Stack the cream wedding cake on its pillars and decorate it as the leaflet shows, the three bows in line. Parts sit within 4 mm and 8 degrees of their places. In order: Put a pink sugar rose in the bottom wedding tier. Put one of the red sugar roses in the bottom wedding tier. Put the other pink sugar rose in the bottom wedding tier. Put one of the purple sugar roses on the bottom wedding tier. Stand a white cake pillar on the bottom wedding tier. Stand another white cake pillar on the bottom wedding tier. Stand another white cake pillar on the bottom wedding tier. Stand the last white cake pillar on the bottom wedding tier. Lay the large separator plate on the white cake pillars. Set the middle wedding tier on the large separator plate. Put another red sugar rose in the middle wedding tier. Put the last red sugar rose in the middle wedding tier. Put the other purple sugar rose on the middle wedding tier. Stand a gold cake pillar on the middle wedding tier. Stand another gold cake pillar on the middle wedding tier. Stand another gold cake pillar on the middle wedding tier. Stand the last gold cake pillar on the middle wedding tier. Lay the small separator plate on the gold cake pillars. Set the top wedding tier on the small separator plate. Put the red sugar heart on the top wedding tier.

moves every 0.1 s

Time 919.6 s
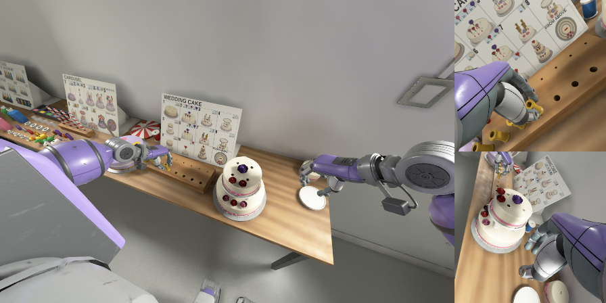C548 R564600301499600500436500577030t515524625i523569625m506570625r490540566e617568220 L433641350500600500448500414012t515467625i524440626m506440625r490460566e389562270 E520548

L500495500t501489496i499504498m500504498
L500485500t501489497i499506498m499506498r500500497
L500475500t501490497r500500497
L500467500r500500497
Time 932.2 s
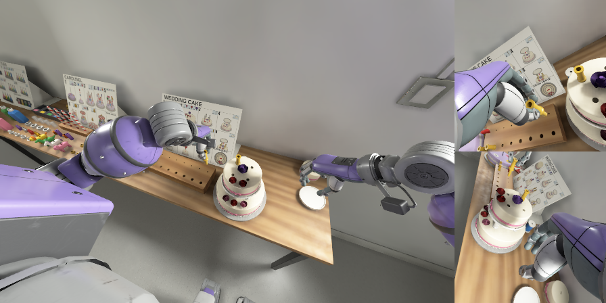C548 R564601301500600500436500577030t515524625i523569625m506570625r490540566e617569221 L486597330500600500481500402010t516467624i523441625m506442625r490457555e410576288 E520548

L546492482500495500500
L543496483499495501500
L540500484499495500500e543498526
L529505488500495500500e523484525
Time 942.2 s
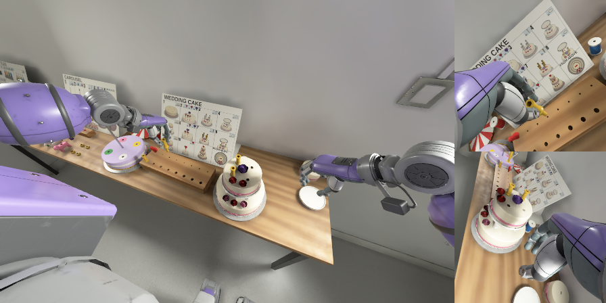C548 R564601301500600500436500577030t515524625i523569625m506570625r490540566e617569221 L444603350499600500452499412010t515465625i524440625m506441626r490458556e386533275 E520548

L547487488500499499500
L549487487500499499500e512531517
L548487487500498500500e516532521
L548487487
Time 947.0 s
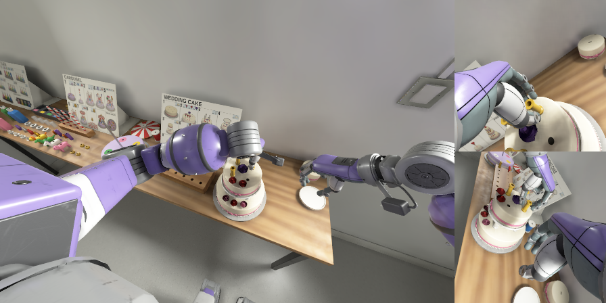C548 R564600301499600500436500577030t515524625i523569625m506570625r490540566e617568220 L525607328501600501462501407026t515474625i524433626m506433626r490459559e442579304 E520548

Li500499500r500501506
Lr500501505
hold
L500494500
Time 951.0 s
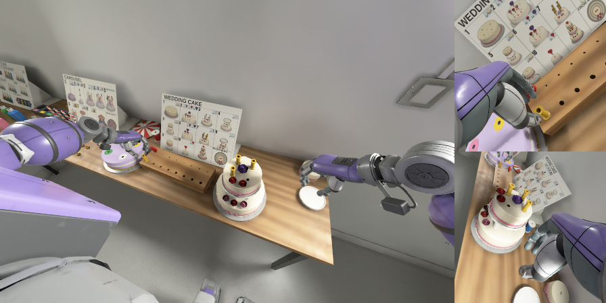C548 R564600301499600500436500577030t515524625i523569625m506570625r490540566e617568221 L402634363500600500445500417028t515475625i524432626m506432626r490460566e391554278 E520548

L500521501
L500518501
L500511500
L500503500
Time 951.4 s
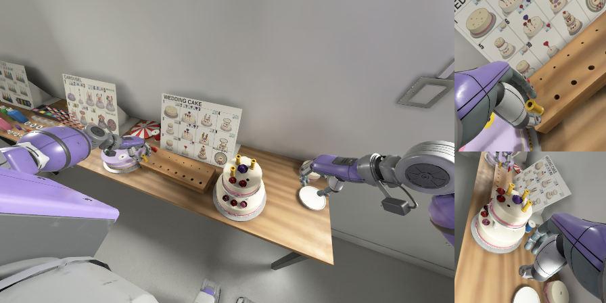C548 R564600301499600500436500577030t515524625i523569625m506570625r490540566e617568220 L402641363500600500445500417028t515475625i524432626m506432626r490460566e393559280 E520548

hold
hold
Lt500496500i500504500m500504500
Lt500493500i500506500m500506500
Li500506500m500506500
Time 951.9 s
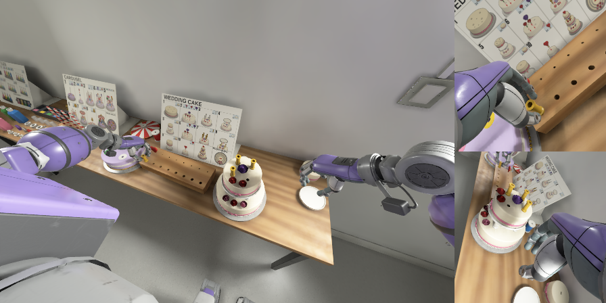C548 R564600301499600500436500577030t515524625i523569625m506570625r490540566e617568220 L402641363500600500445500417021t515471625i524435626m506435626r490460566e393559280 E520548

Lt500494500i500506500m500506500
Lt500494500i500506500m500506500
Lt500494500i500506500m500506500
Lt500497499i499502499m500502499
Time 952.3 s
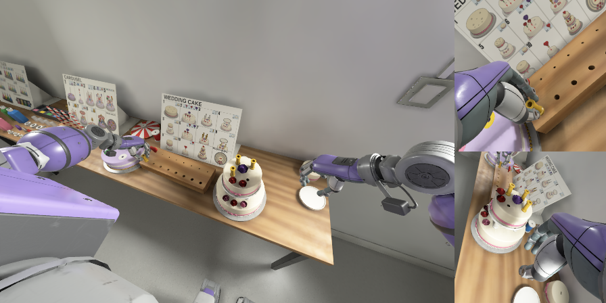C548 R564600301499600500436500577030t515524625i523569625m506570625r490540566e617568220 L402641363500600500445500417011t515467626i525441626m506441627r490460566e393559280 E520548

Lt501492497i499503498m500503498r500500499
Lt501487496i498505498m500505497r500500497
Lt501486495i499506498m500506497
L500499500t501487496i499507498r500500497
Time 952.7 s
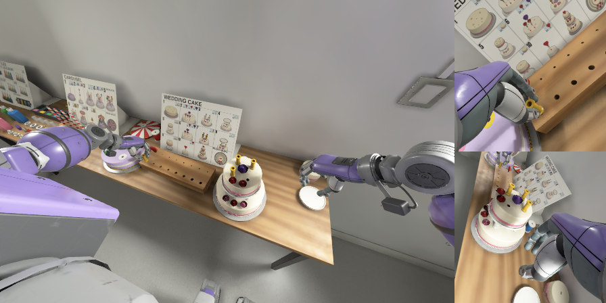C548 R564600301499600500436500577030t515524625i523569625m506570625r490540566e617568220 L402641363500600500445500417010t515466625i524441626m507441626r490460564e393559280 E520548

L500491500r500500497
L500481500r500500497
L500471500
L502464499r500499497
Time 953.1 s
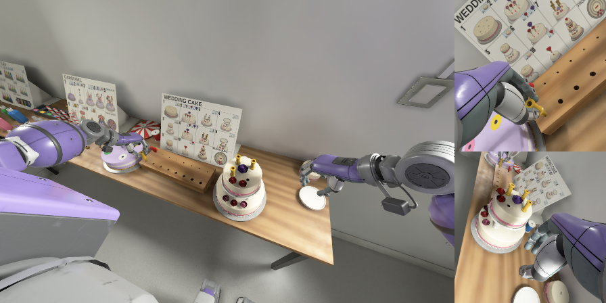C548 R564600301499600500436500577030t515524625i523569625m506570625r490540566e617568220 L402634363500600500445500417010t515466625i525441626m507441626r490460560e391553279 E520548

L507457497500501500500
L513455495
L523459491500502499500r500499498
L532465487
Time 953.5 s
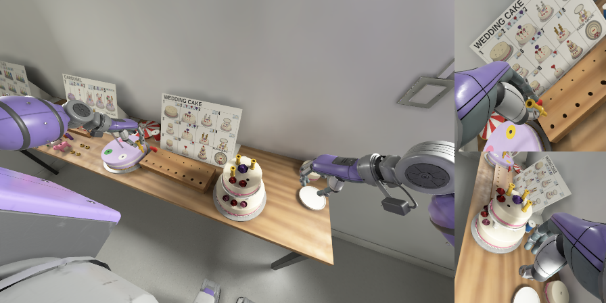C548 R564600301499600500436500577030t515524625i523569625m506570625r490540566e617568220 L409615361500600501443500418010t515466625i525441626m507441626r490459557e386536275 E520548

L539474484499502500500
L543480483499502500500r500499499
L545485482500502499500
L545487482500502499500e500492498
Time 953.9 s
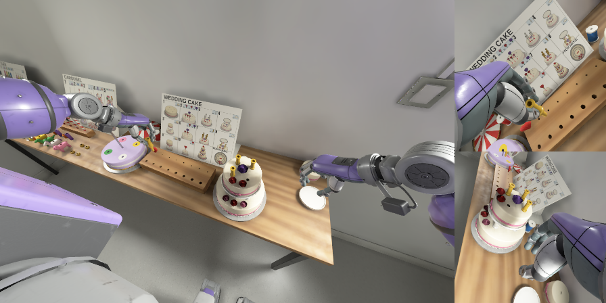C548 R564600301500600500436500577030t515524625i523569625m506570625r490540566e616568220 L427605353499600501441500419010t515466625i525441626m507441626r490457556e385525273 E520548

L546488481
L546488482500502499500
L547489481
L547488482499502500500
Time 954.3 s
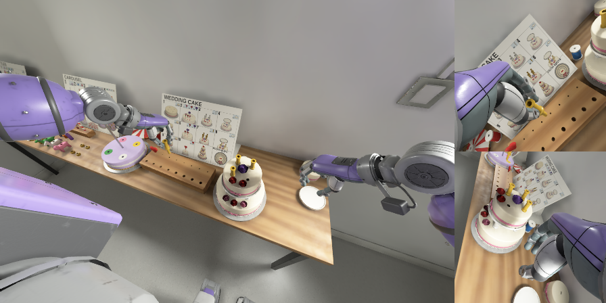C548 R564601301500600500436500577030t515524625i523569625m506570625r490540566e617569220 L448600345500600501439500421010t515466625i525441626m507441626r490457556e386527274 E520548

L546488482
L545489482500501499500
L546488482500502499500
L546488482
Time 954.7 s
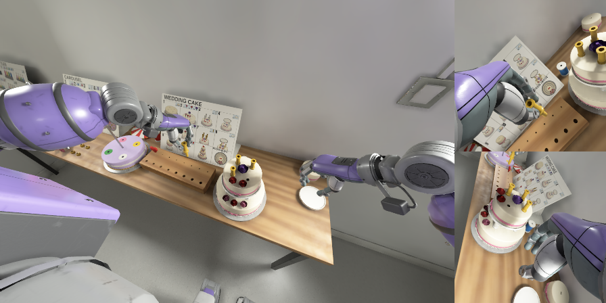C548 R564600301500600500436500577030t515524625i523569625m506570625r490540566e617569221 L468595337500600500437500422010t515466625i525441626m507441626r490457556e389545279 E520548

L547488481500502500500
L547488481500502500500
L546488482500502500500
L546488481500502500500
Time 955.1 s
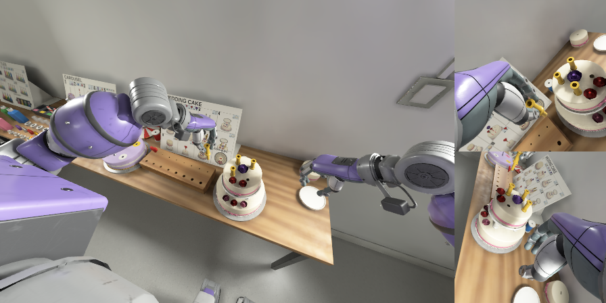C548 R564600301500600500436500577030t515524625i523569625m506570625r490540566e617569221 L488589329500600500435500424010t515466625i525441626m507441626r490457556e403564290 E520548

L546489481500502500500
L547490481500502500500
L545497482499502500500
L544505482499502500500
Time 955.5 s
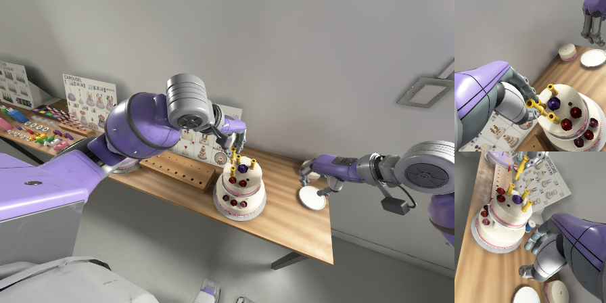C548 R564600301500600500436500577030t515524625i523569625m506570625r490540566e616569221 L509586321500600500433500426010t515466625i525441626m507441626r490457556e426573302 E520548

L534519485500502500500
L524529490501502500500
L512529495500502500500
L504521498
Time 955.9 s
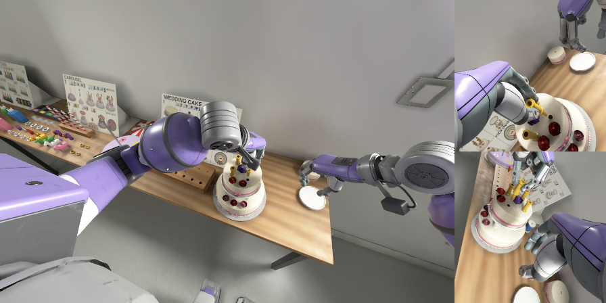C548 R564600301500600500436500577030t515524625i523569625m506570625r490540566e616569221 L520596316500600500431500428010t515466625i525441626m507441626r490457556e435580301 E520548

L500511499
hold
L500500500
Lt502488496
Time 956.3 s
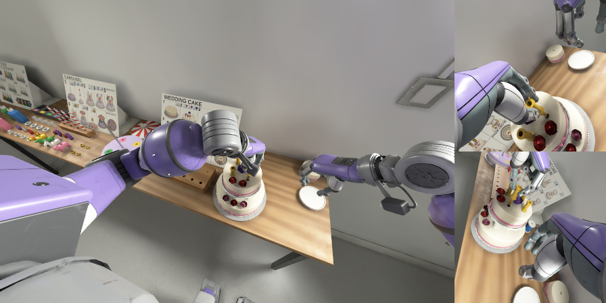C548 R564600301499600500436500577030t515524625i523569625m506570625r490540566e617569220 L520599316500600500431500428010t515466625i525441626m507441626r490457556e434581300 E520548

hold
L499502500501500499500
L499504499502500497500
L499505499e492500497
